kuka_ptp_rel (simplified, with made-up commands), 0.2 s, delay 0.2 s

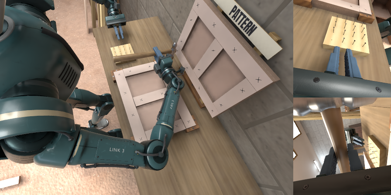R joints 58 25 -76 79 -21 42 -10, 483 86 129, -5 100 0, 0 0 -100, 23. L joints 68 82 -99 91 -25 68 -113, 364 321 46, -1 -88 -47, -100 0 1, 13. Torso joints 349. Base. Camera 250 -357 646, 19 39 -90, 94 -34 5

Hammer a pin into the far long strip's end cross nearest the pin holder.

R: GRIP(0.5)
L: PTP_REL {A1 -1.00, A2 -1.13, A3 0.09, A4 1.34, A5 0.63, A6 -2.25, A7 0.00}
